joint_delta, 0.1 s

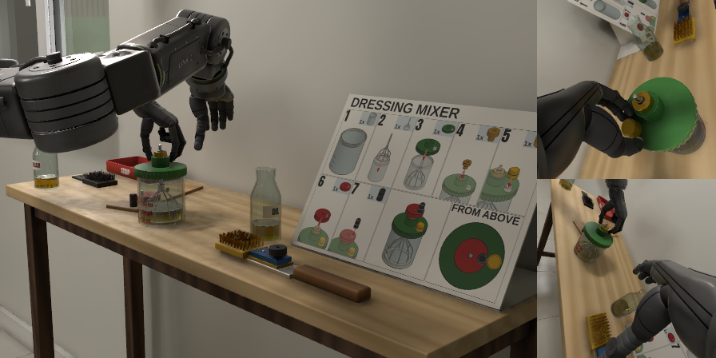R joints 131 87 -116 115 111 -62 -19, 446 -318 209, 7 7 -100, 70 71 10, 81, tips 13 -25 94, 17 104 95, 3 104 96, -11 105 93, -24 99 76. L joints 84 24 -80 92 73 -63 18, 556 -25 129, 0 1 -100, -64 77 1, 32, tips 13 -17 105, 20 -61 105, 5 -61 105, -9 -34 55, -18 -34 49. Torso joints 683. Base. Camera -256 -1255 394, 65 73 -21, 74 -67 1

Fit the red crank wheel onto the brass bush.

Ri500500500r500500500l500501499 L500500500500500500500501t500500500i500500500m500500500r500500500l500501501 B500500500
